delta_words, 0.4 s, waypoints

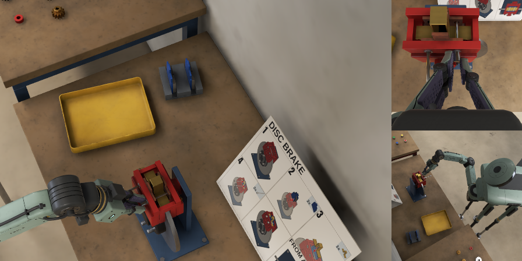R -116 1448 640, 54 80 27, 44 0 -90, 11. Base. Camera 1722, 2 86 51, 100 -2 0

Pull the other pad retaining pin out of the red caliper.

R left 11 near 6 tipaway 0 close 11 B500500500
